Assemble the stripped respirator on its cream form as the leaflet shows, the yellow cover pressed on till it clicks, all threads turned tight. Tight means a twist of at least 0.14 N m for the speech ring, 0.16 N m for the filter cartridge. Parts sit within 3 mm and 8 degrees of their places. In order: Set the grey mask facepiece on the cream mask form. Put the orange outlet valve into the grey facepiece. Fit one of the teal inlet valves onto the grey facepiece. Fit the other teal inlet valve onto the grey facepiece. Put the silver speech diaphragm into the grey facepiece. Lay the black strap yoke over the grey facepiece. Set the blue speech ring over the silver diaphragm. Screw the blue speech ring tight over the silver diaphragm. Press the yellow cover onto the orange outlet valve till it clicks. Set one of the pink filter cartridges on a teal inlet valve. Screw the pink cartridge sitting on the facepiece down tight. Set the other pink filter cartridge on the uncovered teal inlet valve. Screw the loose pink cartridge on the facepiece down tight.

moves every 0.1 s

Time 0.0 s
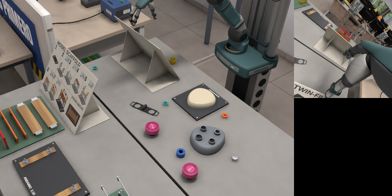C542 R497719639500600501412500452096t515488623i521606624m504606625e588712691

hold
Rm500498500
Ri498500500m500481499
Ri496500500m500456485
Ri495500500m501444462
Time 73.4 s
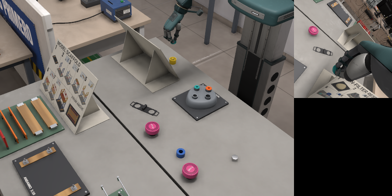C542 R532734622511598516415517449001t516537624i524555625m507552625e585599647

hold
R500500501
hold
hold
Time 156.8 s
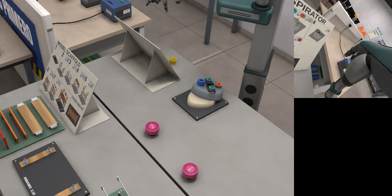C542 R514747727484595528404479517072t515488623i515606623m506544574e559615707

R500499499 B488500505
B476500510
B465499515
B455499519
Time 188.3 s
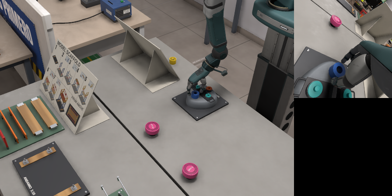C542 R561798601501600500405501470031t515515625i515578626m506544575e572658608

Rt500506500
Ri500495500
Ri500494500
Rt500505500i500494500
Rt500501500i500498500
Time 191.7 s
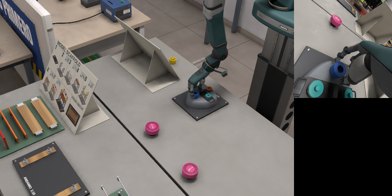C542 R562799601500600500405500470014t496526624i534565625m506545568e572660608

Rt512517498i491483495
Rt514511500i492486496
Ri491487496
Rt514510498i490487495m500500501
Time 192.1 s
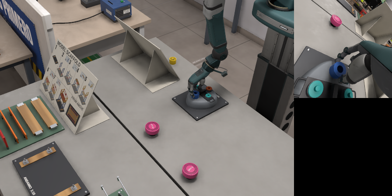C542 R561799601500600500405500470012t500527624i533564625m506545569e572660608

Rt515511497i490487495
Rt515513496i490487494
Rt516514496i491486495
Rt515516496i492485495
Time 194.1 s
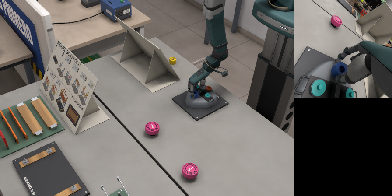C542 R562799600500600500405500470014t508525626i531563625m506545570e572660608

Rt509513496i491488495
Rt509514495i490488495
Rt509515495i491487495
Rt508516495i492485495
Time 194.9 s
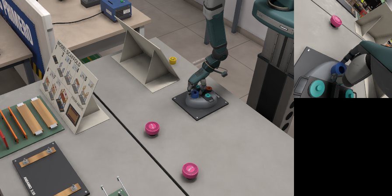C542 R561799600500600500405500470023t519521624i515573625m506545570e572660608

Rt494495500i501503500
Rt488498500i509500500
Rt482503500i517496500
R500500500t480507500i519492500
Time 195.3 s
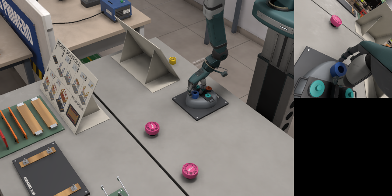C542 R562799600500600500405500470025t513518625i527572625m506545570e572659608

Rt482509499i512491499
Rt487513498i501488498
Rt494518497i493484497
Rt496520496i490484496
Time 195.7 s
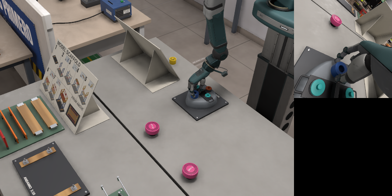C542 R562799601501600500404501471013t507526626i534562625m506545570e572659608

Rt503513497i491487496
Rt506512497
Rt507512497i491488495
Rt508513496i491489495
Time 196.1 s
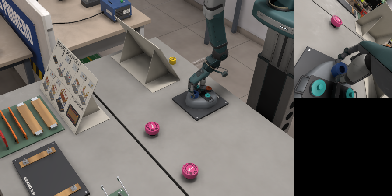C542 R562799600500600500405500470015t509525625i530564625m506545570e572660608

Rt509514496i490489495
Rt509514495i491487495
Ri492486495
Rt506515494i494484495
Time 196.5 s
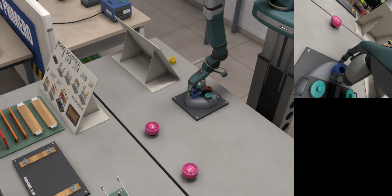C542 R561799600500600500405500470018t520524624i520569625m506545570e572660608

Rt503516495
Rt497496500i496502500
Rt495492500i498505500
Rt493492500i499505500
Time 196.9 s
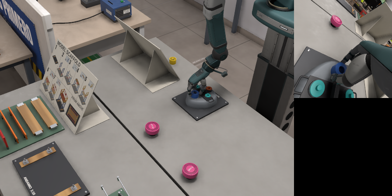C542 R561799600500600500405500470022t521521624i515572625m506545570e572660608

Rt490495500i506502500
Rt484501500i514498500
Rt480506500i519493500
Rt480508500i514491500
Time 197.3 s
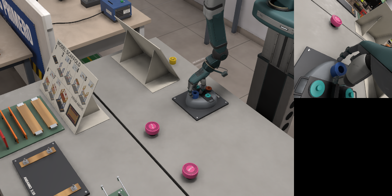C542 R562799600501600500405500470023t513519626i531570625m506545570e572659608

Rt485511499i505490499
Rt491516497i495486497
Rt496520496i491484496
Rt499514497
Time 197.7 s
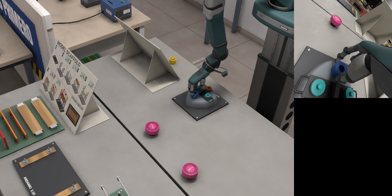C542 R562799601501600500404501470013t507526626i533562625m506545570e572659608

Rt505512497i492487496
Rt506512497i491488496
Rt507513496i491489495
Rt508513496i490489495
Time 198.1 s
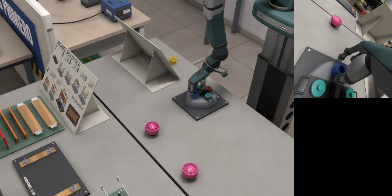C542 R562799600500600500405500470016t511524626i529564625m506545570e572660608

Rt508514495i491488495
Rt507515494i491487495
Rt506515494i493485495
Rt504515495i495484495
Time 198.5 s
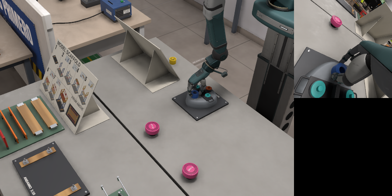C542 R561799600500600500405500470018t521524624i518569625m506545570e572660608

Rt497497500i495501500
Rt496493500i497504500
Rt495492500i498505500
Rt493494500i503503500
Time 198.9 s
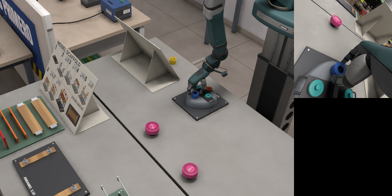C542 R562799601500600500405500470026t518518624i514574625m506545570e572660608

Rt487499500i512499500
Rt481505500i518495500
R500500500t479508500i517492500
Rt483509499i509491499
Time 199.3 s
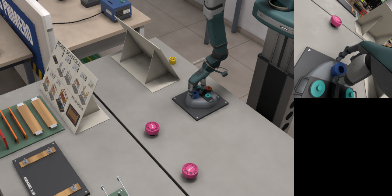C542 R562799600501600500404501470022t512520627i533569625m506545570e572659608

Rt489514498i499488498
Rt495518496i492484496
Rt497520496i491484496
Rt505513498i492487497
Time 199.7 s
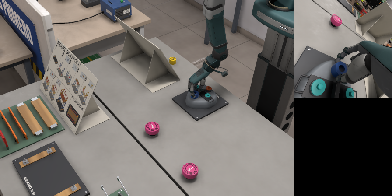C542 R562799601501600500405501470012t506526626i533562625m506545570e572660608

Rt506512498i491488496
R498500501t508512497i491488495
Rt509513496i490488495
Rt509514495i490487495
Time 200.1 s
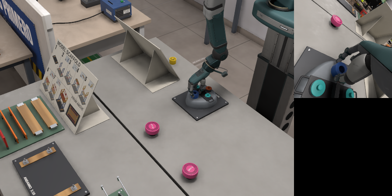C542 R562799600500600500405500470017t512524626i527566625m506545570e572660608

Rt508515495i490486495
Rt506515494i492485494
Rt505516495i495484495
hold
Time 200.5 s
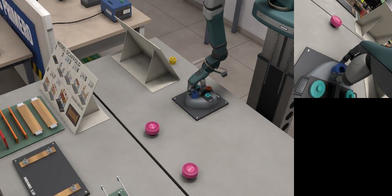C542 R561799600500600500405500470018t522524624i517569625m506545570e572660608

Rt496495500i497502500
Rt495492500i498505500
Rt493492500i500505500
Rt488496500i507501500
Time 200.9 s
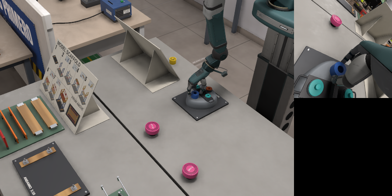C542 R561799601500600500405500470027t517518624i515575625m506545570e572660608

R500500500t482502500i515497500
Rt479507500i519492500
Rt481508499i513491499
Rt486511499i503489499
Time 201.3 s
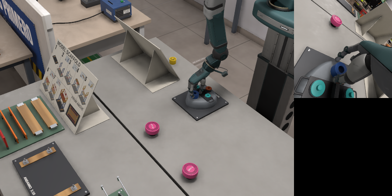C542 R562799600501600500404501471020t513521627i535566625m506545570e572659608

Rt492516497i494485497
Rt496520496i491484496
Rt500514497i492487496
Rt505512497i491488496
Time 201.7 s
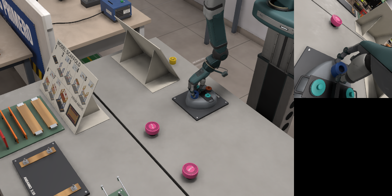C542 R562799600501600500405500470013t507526626i532562625m506545570e572660608

Rt507512496i491488495
Rt507513496i490488495
Rt508514495i491488495
Rt508515495i491487495
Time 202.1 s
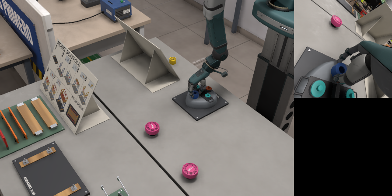C542 R562799600500600500405500470017t514524625i526566625m506545570e572660608

Rt507516495i492486495
Rt506516495i493485495
hold
Rt497496499i496502500
